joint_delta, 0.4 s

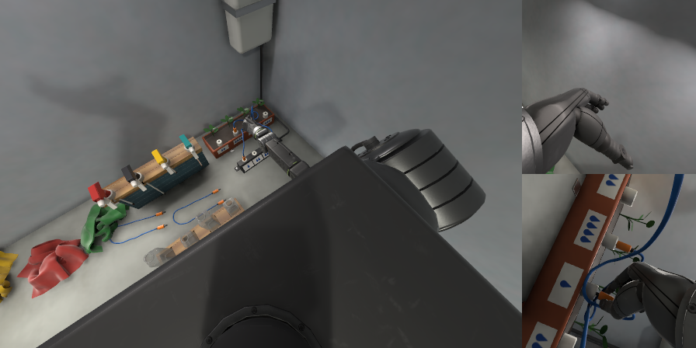R joints 12 11 -3 57 9 7 -69, 614 -322 113, 70 -61 -37, 69 72 9, 1, tips 13 31 103, 13 53 107, 6 37 55, -8 34 49, -18 35 44. L joints 47 95 -7 143 61 -67 139, 434 283 710, 77 -56 -31, -60 -80 -3, 81, tips 13 10 103, 18 -89 104, 3 -89 105, -11 -90 102, -24 -88 86. Torso joints 916. Base. Head -34 66. Camera 102 -31 783, 34 -23 -91, -56 -83 0

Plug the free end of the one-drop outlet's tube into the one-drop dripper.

R499499502499499499499515t500489501i500508497m500499506r500500505l501499504 L503504496500501504501500 B500500500
